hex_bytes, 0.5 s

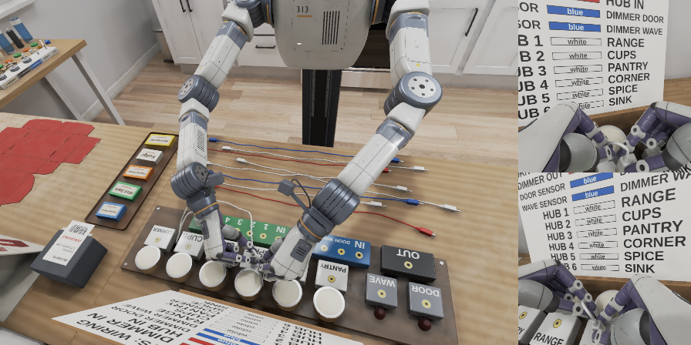R -93 614 276, 73 67 -16, -27 7 -96, 2, tips 13 32 126, 16 54 126, 7 45 63, -10 43 56, -22 42 51. L -68 607 256, -64 74 18, 28 0 96, 0, tips 15 -44 125, 16 -54 126, 7 -44 70, -10 -40 62, -21 -40 56. Base. Camera 1485, -9 75 65, 99 12 0

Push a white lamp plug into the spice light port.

800800800800800800FFF80C85C7D58137B37CF8008008008008008008008008007738327AF800800800FFF80080080080B7FA80D8007FE7C88027F47D67F77F87DB800800800
